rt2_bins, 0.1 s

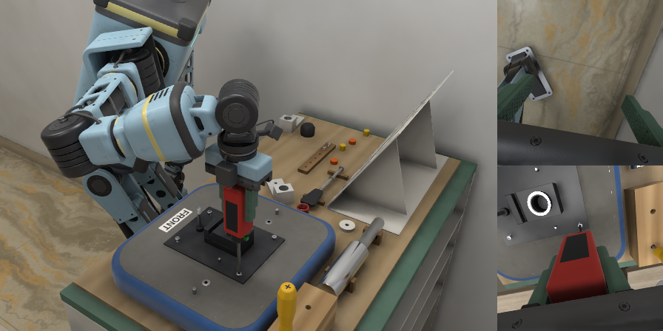R 322 -611 1076, -1 -1 -100, 86 -50 0, 42. L -25 280 340, -4 9 -100, 50 87 6, 110. Base. Camera 395 -1353 1648, -6 84 -54, 100 7 0

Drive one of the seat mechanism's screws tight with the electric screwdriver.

0 128 128 128 128 128 128 180 128 128 128 128 128 128 0 128 128 128
